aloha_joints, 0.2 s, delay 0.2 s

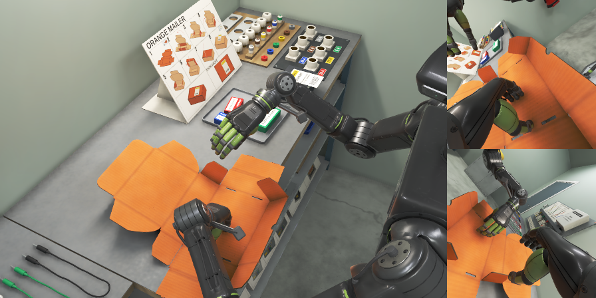R joints 33 25 -13 100 78 -77 -62, 522 -110 979, 41 34 -85, 4 92 39, 69, tips 15 5 124, 21 89 125, 4 89 125, -12 89 122, -27 87 110. L joints 43 28 -47 91 74 -75 -44, 464 65 837, 1 0 -100, -7 100 -1, 57, tips 15 -10 124, 21 -82 125, 4 -81 125, -12 -83 122, -28 -85 109. Torso joints 424. Base. Camera 119 696 1797, 34 -66 -67, -89 -46 0
[0.749, 0.488, -0.827, 1.586, 1.291, -1.306, -0.773, 0.59, 0.015, -0.010, 0.124, 0.021, -0.082, 0.125, 0.004, -0.081, 0.125, -0.012, -0.083, 0.122, -0.028, -0.085, 0.109, 0.584, 0.432, -0.223, 1.748, 1.357, -1.338, -1.076, 0.72, 0.015, 0.005, 0.124, 0.021, 0.089, 0.125, 0.004, 0.089, 0.125, -0.012, 0.089, 0.122, -0.027, 0.087, 0.110, 0.424, 0.000, 0.000, 0.000]

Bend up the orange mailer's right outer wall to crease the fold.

[0.732, 0.488, -0.833, 1.570, 1.286, -1.293, -0.793, 0.57, 0.015, -0.012, 0.124, 0.021, -0.081, 0.125, 0.004, -0.082, 0.126, -0.012, -0.082, 0.121, -0.028, -0.085, 0.109, 0.225, 0.450, 0.041, 1.845, 1.627, -1.260, -1.211, 0.69, 0.015, 0.007, 0.124, 0.021, 0.088, 0.125, 0.004, 0.087, 0.125, -0.012, 0.088, 0.122, -0.028, 0.089, 0.109, 0.423, 0.000, 0.000, 0.000]
